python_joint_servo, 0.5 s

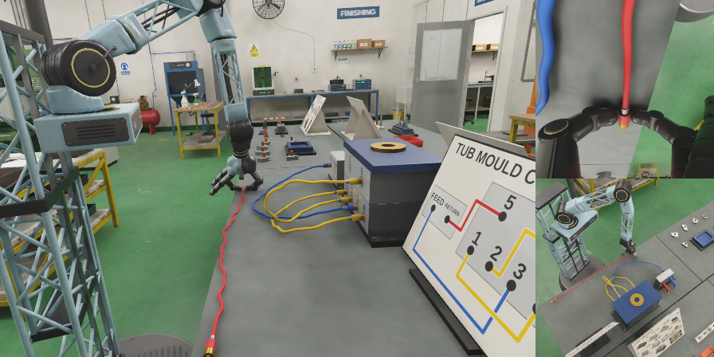R joints -36 58 -12 123 -61 -29 -71, 518 292 4, 6 34 -94, -96 29 4, 18, tips 0 -22 156, 30 125 157, 0 19 159, -30 125 157. Torso joints 701. Camera 260 -1000 457, 26 92 -30, 96 -29 -5
arm.servo_j([-0.621, 1.018, -0.211, 2.150, -1.068, -0.511, -1.245])
arm.gripper.move(0.018)
arm.move_thumb(0.000, -0.022, 0.156)
arm.move_index(0.030, 0.125, 0.157)
arm.move_middle(0.000, 0.019, 0.159)
arm.move_ring(-0.030, 0.125, 0.157)
torso.move(0.701)

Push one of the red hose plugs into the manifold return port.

arm.servo_j([-0.615, 1.031, -0.204, 2.144, -1.074, -0.514, -1.238])
arm.gripper.move(0.000)
arm.move_thumb(0.000, -0.013, 0.152)
arm.move_index(0.030, 0.119, 0.162)
arm.move_middle(0.000, -0.002, 0.149)
arm.move_ring(-0.030, 0.118, 0.163)
